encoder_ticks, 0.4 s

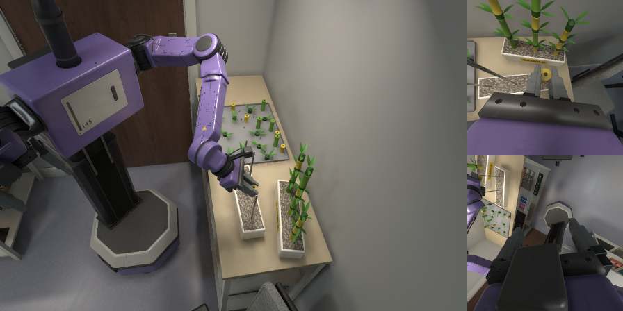R joints 154 68 67 103 -3 -131 101, 401 -292 526, 14 26 -96, -17 -94 -28, 94. L joints 111 15 59 84 -86 -89 -49, 657 116 261, 61 36 -71, 51 -86 0, 20. Torso joints 832. Base. Camera 856 -340 1014, -33 54 -77, 81 59 6
3799,2823,2813,3222,2015,553,3195,94,3314,2222,2721,3005,1066,1037,1487,20,832,0,0,2048

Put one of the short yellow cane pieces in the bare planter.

3799,2822,2812,3222,2016,552,3195,94,3296,2225,2723,2974,1047,1056,1459,14,832,0,0,2048
